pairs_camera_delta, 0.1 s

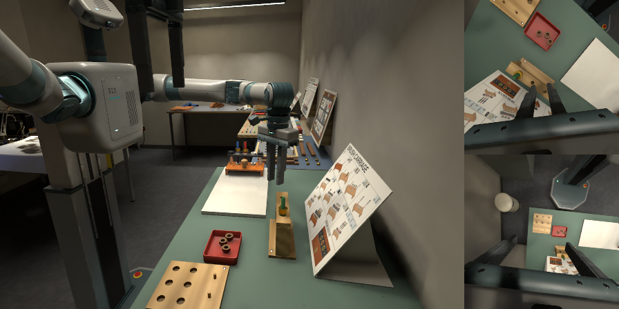R -132 -139 503, 2 95 30, 20 -30 93, 128. L 137 76 816, 1 95 31, -58 -24 77, 29. Base. Camera 528, -3 -95 -30

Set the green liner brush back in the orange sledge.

R: position x=+0 y=+0 z=+0 | L: position x=+8 y=+20 z=-59 rotation rx=-0.4 ry=+0.3 rz=-0.7 | base forward=+0 left=+0 turn_left=+0.0
